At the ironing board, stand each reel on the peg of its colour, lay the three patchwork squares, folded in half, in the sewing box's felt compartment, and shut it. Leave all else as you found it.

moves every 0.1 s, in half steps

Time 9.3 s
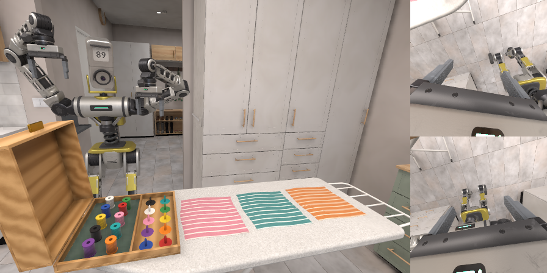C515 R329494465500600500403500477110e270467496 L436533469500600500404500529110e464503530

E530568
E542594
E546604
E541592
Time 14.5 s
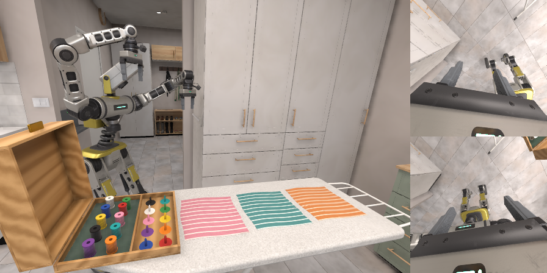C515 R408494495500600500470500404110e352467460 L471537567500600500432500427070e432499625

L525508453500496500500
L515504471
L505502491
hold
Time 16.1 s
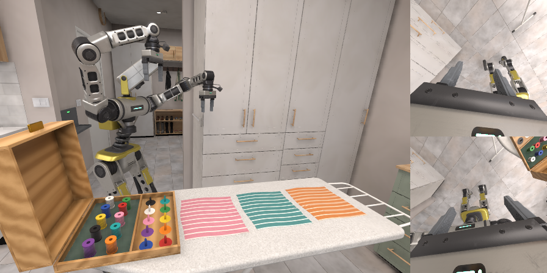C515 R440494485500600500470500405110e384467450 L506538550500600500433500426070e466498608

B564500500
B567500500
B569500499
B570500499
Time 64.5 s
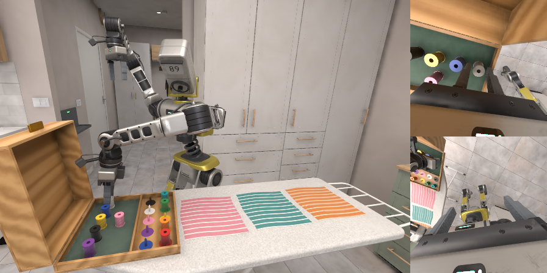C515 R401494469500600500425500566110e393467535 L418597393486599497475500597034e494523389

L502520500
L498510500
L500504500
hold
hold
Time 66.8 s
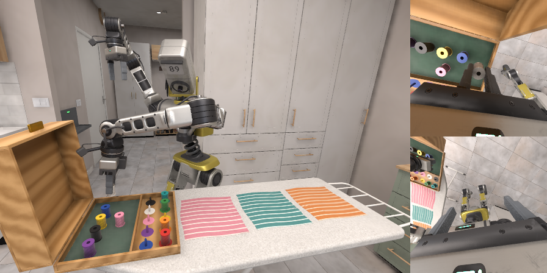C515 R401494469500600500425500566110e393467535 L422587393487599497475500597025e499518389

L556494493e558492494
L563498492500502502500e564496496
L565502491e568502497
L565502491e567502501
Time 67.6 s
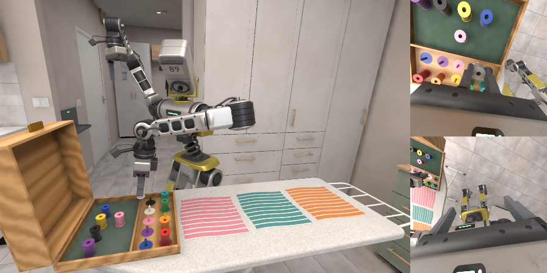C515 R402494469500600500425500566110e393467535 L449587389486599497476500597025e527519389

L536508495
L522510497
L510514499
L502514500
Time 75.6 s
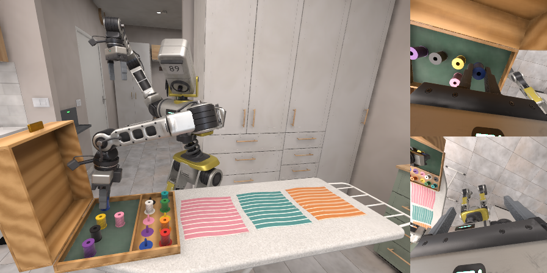C515 R401494469500600500425500566110e392467535 L421592381486599497476500597025e498521388

L505470495
L513474490
L526484482
L537490475
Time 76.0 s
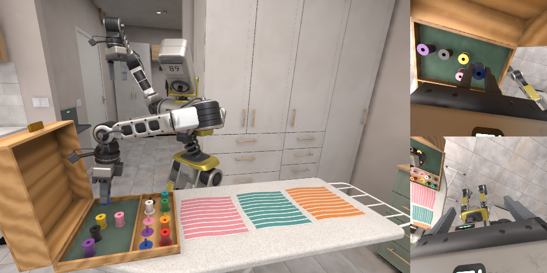C515 R401494469500600500425500566110e392467535 L423587380486599497476500597025e502519388

L546494468
L550498465e546496498
L552502463
L554500463
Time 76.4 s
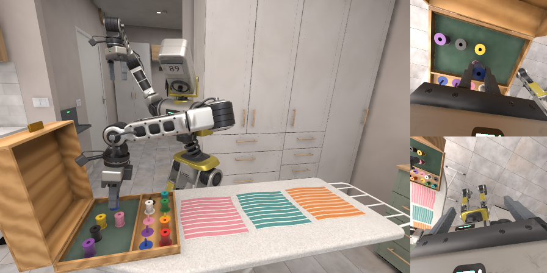C515 R401494469500600500425500566110e392467535 L435586372486599497476500597025e512519387

L556500462
L554500463
L552500463
L554500463500498498500
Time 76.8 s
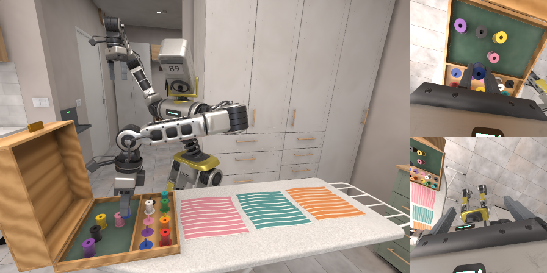C515 R401494469500600500425500566110e392467535 L445586365486599497476500597025e522521388

L554500463e539502507
L552502463e535500507
L548502467
L541504472
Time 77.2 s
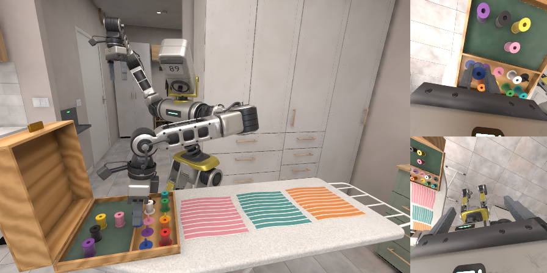C515 R401494469500600500425500566110e392467535 L458587356487599497475500597025e529522389

L528506480
L517510488
L507512495
L502514498
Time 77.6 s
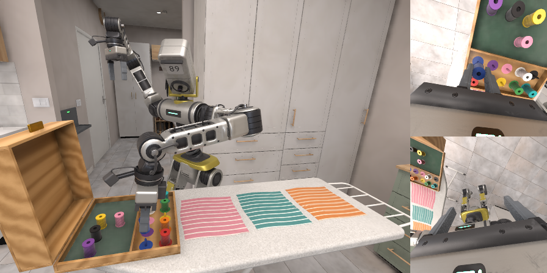C515 R401494469500600500425500566110e392467535 L462588353487599497475500597025e532524389

L500516500
L500516500
hold
hold
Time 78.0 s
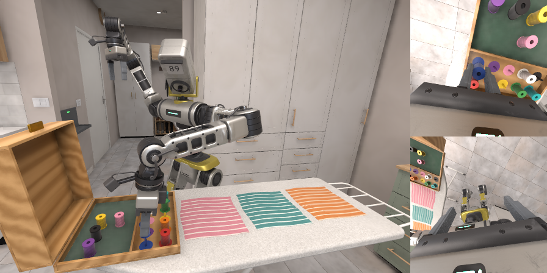C515 R401494469500600500425500566110e392467535 L462591353487599497475500597025e532525389

hold
hold
L500500500
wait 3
L500502500500500502500
L500504500
L500508502
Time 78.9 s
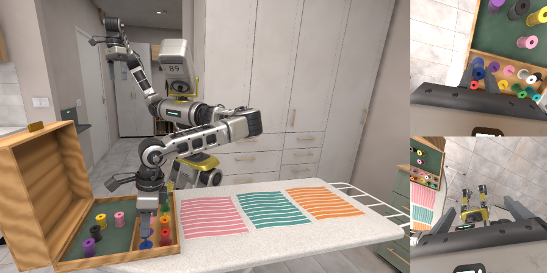C515 R401494469500600500425500566110e392467535 L462592353486599497475500597025e532525389

L498508502
L498508502
L500510500
L500512500
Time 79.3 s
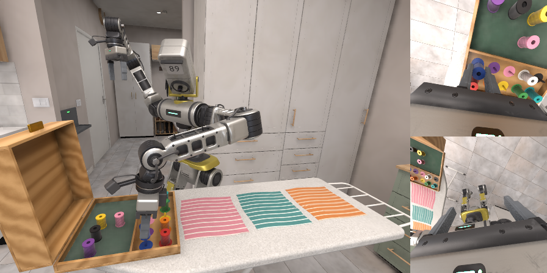C515 R401494469500600500425500566110e392467535 L462593353486599497475500597025e532526389

L500512500
L500510500
L500510500
L500512500
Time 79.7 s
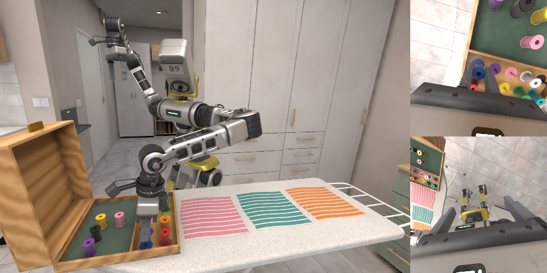C515 R401494469500600500425500566110e392467535 L462596353486599497475500597025e531526389

L500512500
L500510500
L500510500
L500512500
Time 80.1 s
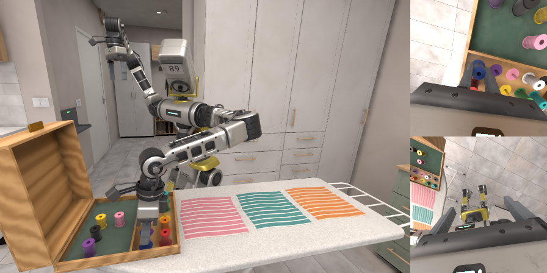C515 R401494469500600500425500566110e392467535 L462599353486599497475500597025e531527389

L500512500
L500510500
L500506500
hold
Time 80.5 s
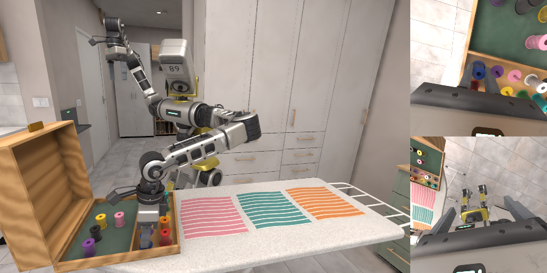C515 R401494469500600500425500566110e392467535 L462601353486599497475500597025e531528389

hold
L500502500500500500510
L500502500500500500509
hold
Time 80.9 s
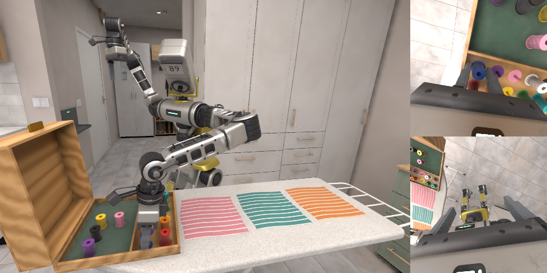C515 R401494469500600500425500566110e392467535 L462601353486599497475500597034e531528389

hold
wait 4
L500482500e502488502
L500464500e502482502
L494460499
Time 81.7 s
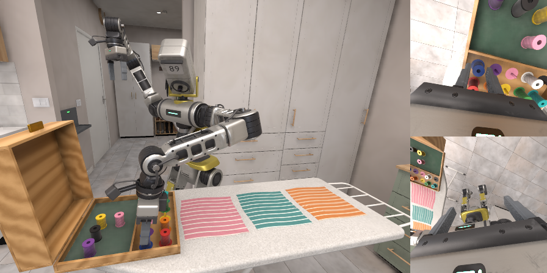C515 R401494469500600500425500566110e392467535 L462597353486599497475500597034e531526389

L485468496
L471476492
L459486491
L450494488
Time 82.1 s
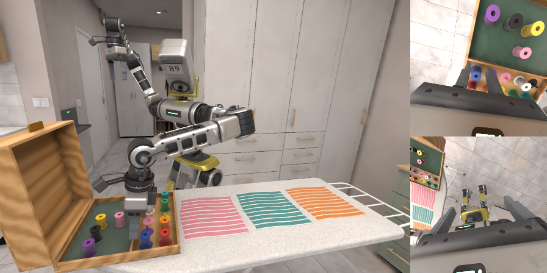C515 R401494469500600500425500566110e392467535 L455592351486599497475500597034e526524388

L444498487
L440500486
L440502486
L440500486
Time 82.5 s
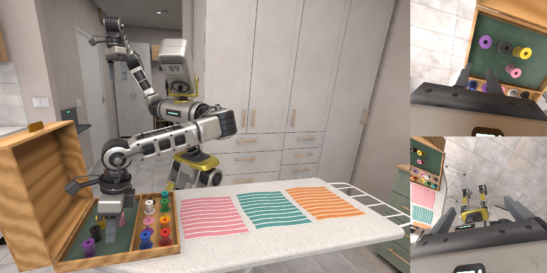C515 R401494469500600500425500566110e392467535 L442592348486599497475499597034e512525386

L442500486e434498505
L448502487498500500500e440504506
L454504488e446508507
L467514492
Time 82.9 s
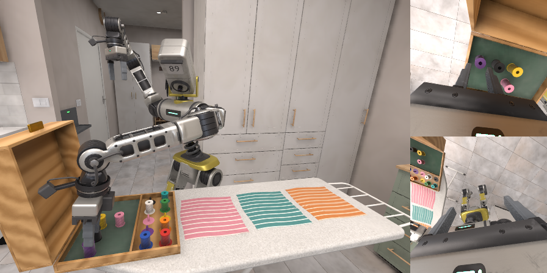C515 R401494469500600500425500566110e392467535 L432592346486599497475500597034e498526387

L481522494
L492524497
L498526500
L500524500
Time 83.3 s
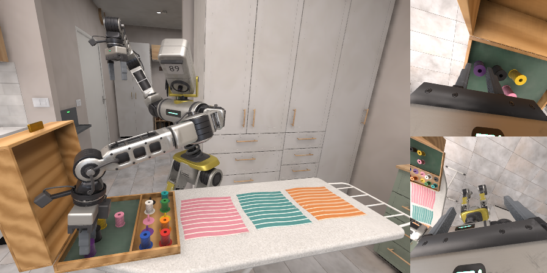C515 R401494469500600500425500566110e392467535 L429598345486599497475500597034e495529388

L500520500
L500512500
hold
hold
hold
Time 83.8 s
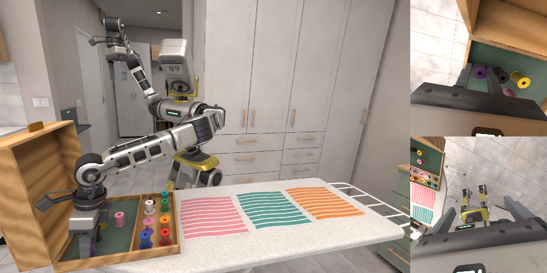C515 R401494469500600500425500566110e392467535 L429600345486599496475500597034e494531388

L500500500500500500486
hold
hold
hold
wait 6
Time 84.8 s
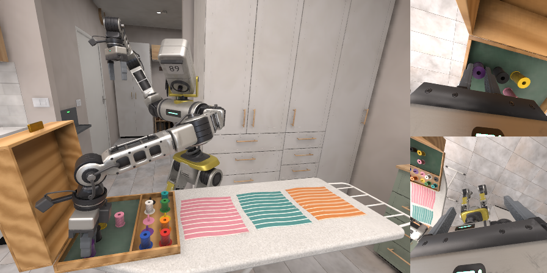C515 R401494469500600500425500566110e392467535 L429600345486599496475500597025e494531388

L500482500
L500464500
L500456498
L500460500
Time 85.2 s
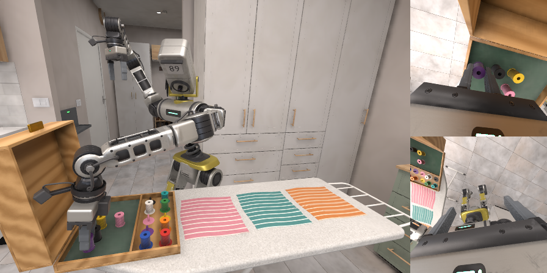C515 R401494469500600500425500566110e392467535 L429594345486599496475500597025e495528388

L504462503
L513468508
L526478515e536476495
L540488525
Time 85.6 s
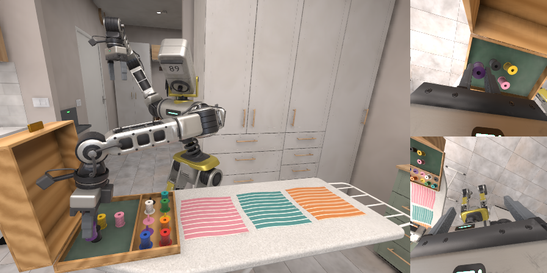C515 R401494469500600500425500566110e392467535 L432587347486599496475500597025e500524387

L549494532
L553498533
L555500535
L555502535
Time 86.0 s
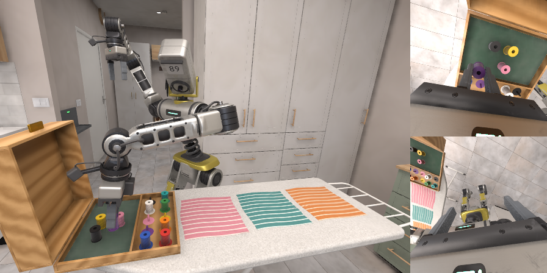C515 R401494469500600500425500566110e392467535 L442586353486599496475500597025e516522387

L555500535
L555500533e562498510
L551502532e554496511
L542504527502502500500
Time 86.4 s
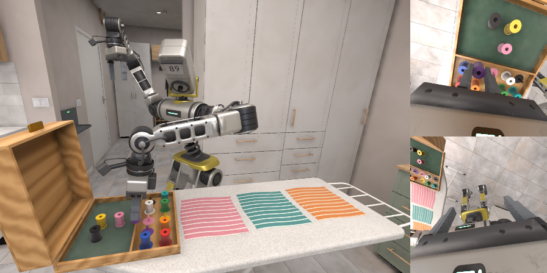C515 R402494469500600500425500566110e392467535 L455586362486599496475500597025e529521389

L529508518
L518510512
L507514505
L502514502
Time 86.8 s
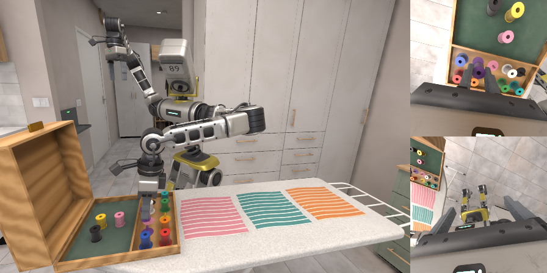C515 R401494469500600500425500566110e392467535 L459589365486599497476500597025e534523390

L500514500
L500512500
L500508500
L500504500
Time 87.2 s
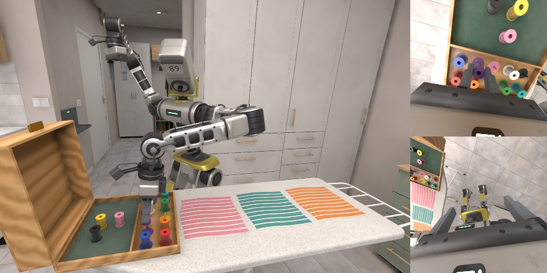C515 R401494469500600500425500566110e392467535 L460591365486599497476500597025e534523390

L500502500
hold
hold
L500502500
L500506500
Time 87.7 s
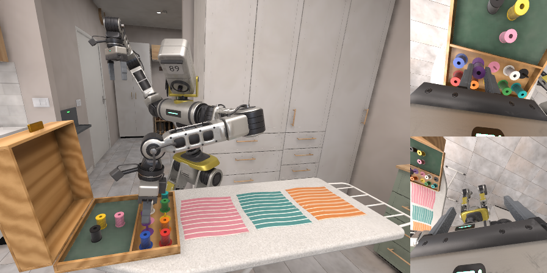C515 R401494469500600500425500566110e392467535 L460592365486599497476500597025e534524390

L502508502500498498500
L502508502
L500508502
L500510502
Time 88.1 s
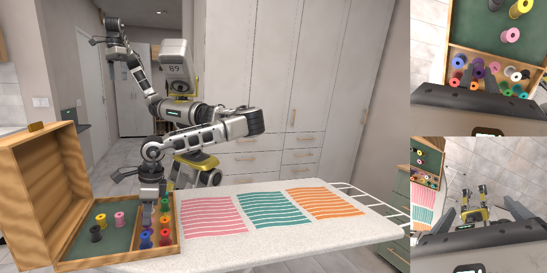C515 R401494469500600500425500566110e392467535 L460594365487599497475500597025e534524390

L500510500
L500510500
L500512500
L500512500
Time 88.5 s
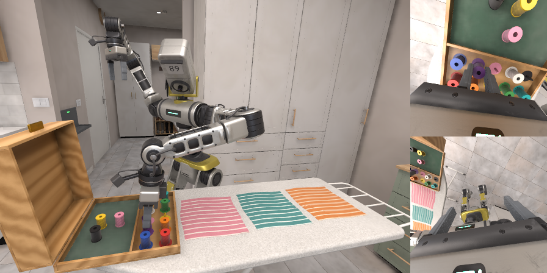C515 R401494469500600500425500566110e392467535 L460596365487599497475500597025e533525390

L500512500
L500510500
L500510500
L500512500
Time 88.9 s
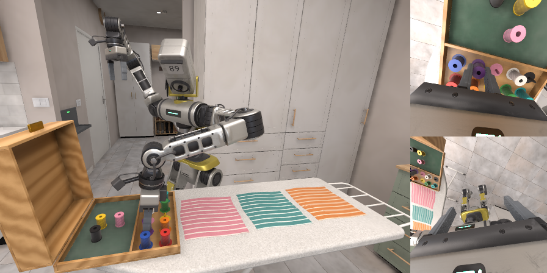C515 R401494469500600500425500566110e392467535 L460598365487599497475500597025e533526390

L500512500
L500510500
hold
L500502500
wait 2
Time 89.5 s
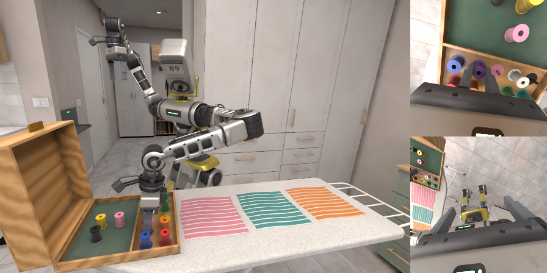C515 R401494469500600500425500566110e392467535 L460600365487599497475500597025e533526389

L500502500500500500510
L500502500500500500509
hold
hold
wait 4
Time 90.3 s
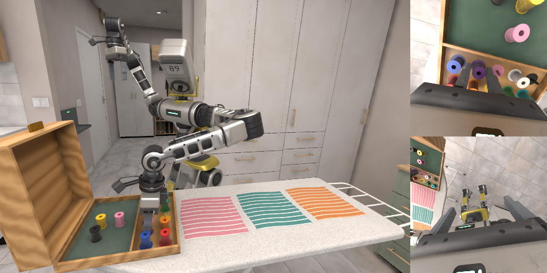C515 R401494469500600500425500566110e392467535 L460600365487599497475500597034e533526389

L500484500
L500468500
L494464499
L485470496
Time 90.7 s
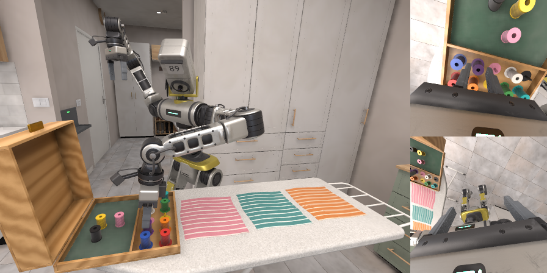C515 R402494469500600500425500566110e392467535 L459595365487599497475500597034e533525390

L471478492e475484495
L458488489e459488491
L448494489e448490491
L442498488
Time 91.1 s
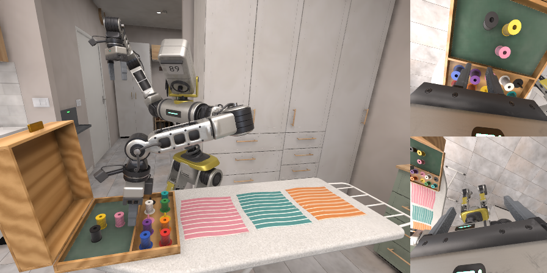C515 R401494469500600500425500566110e392467535 L449592363487599497475500597034e525522388

L440500486500500502500
L440502486
L440500486
L440500486
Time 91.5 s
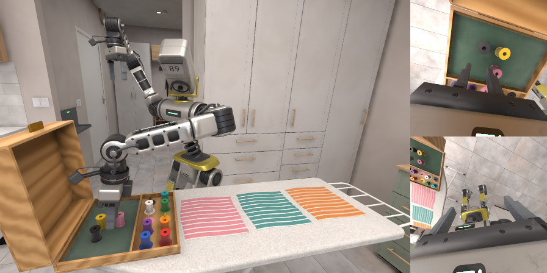C515 R401494469500600500425500566110e393467535 L436592359486599497475499597034e511523387

L446502487
L454508490
L467512492
L481520494
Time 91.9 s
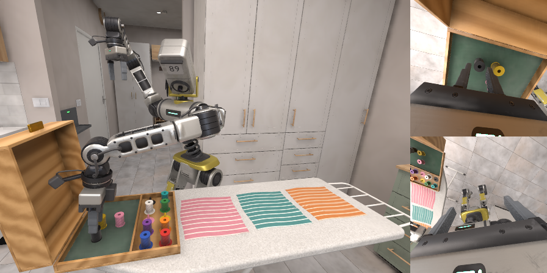C515 R401494469500600500425500566110e393467535 L427593357486599497475499597034e500525387

L492524497
L498526500e494506501
L500524500
L500518500
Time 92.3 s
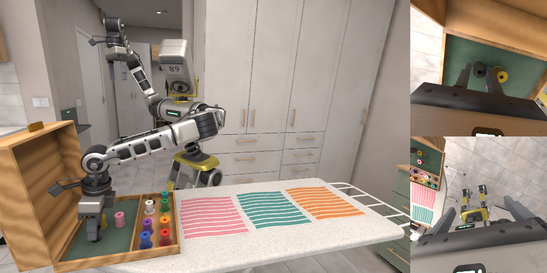C515 R401494469500600500425500566110e393467535 L426599357486599497475499597034e498527387

L500512500
hold
hold
hold
L500500500500500500486
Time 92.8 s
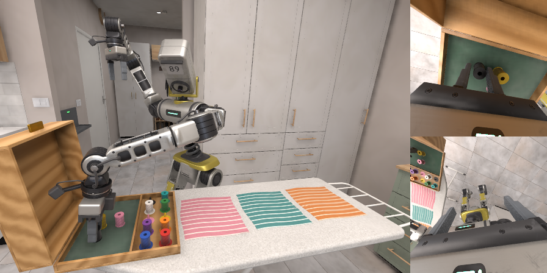C515 R401494469500600500425500566110e393467535 L426600357486599497475500597034e498528387

hold
hold
hold
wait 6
L500482500
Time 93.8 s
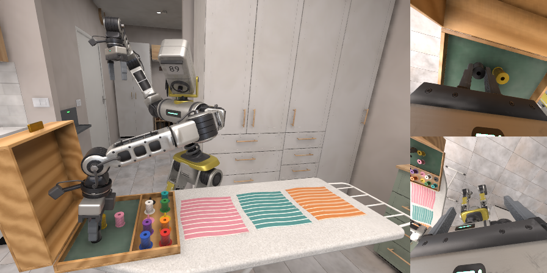C515 R401494469500600500425500566110e393467535 L426600357486599497475500597025e498528387

L502464500
L502456500
L500458500
L503464506
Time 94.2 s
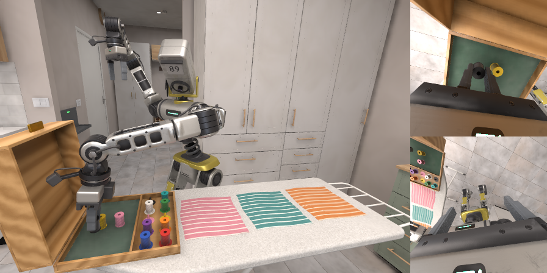C515 R401494469500600500425500566110e393467535 L426592357486599497475500597025e499525387

L508468513
L518478526e526478499
L523486537
L529494549
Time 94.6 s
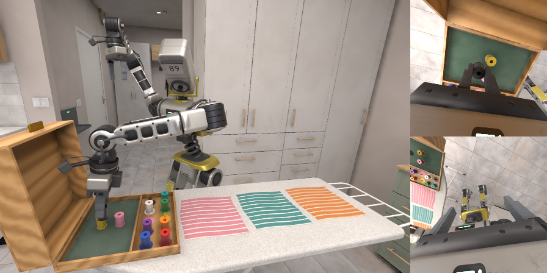C515 R401494469500600500425500566110e392467535 L430586362486599497475500597025e505520387

L531500554
L534502556
L534500556
L534500556e535490503
